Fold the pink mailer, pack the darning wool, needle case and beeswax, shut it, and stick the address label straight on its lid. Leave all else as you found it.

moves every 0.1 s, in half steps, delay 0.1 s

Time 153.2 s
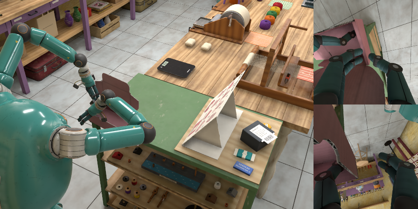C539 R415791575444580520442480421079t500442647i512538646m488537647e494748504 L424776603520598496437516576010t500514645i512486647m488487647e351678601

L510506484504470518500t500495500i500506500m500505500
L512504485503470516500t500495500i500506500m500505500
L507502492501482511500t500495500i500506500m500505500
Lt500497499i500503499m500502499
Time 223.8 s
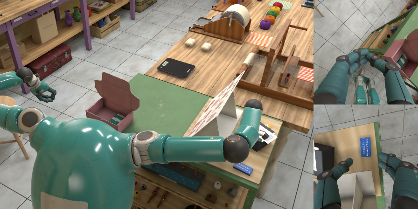C539 R607766496507600495440500420060t500461645i512537647m488538647e569698433 L369763585526588540594468512000t500507645i512498646m488498646e305708506

R499538502
R499574504
R499586504500498500500
R499578504
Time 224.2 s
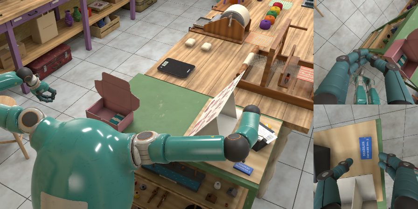C539 R607778497507600495440500420060t500461645i512537647m488538647e570698436 L369763585526588540594468512000t500507645i512498646m488498646e305708506

R499566502
R500556500
R500550500
R500544500
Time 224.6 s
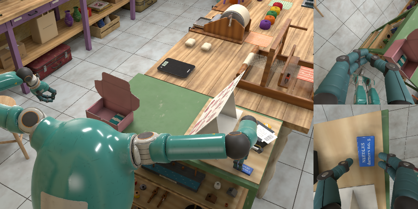C539 R607793497507600495440500420060t500461645i512537647m488538647e572700440 L369763585526588540594468512000t500507645i512498646m488498646e305708506

R500526500
hold
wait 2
R500504500t500504500i500496500m500496501
Rt500505500i500495500m500495501
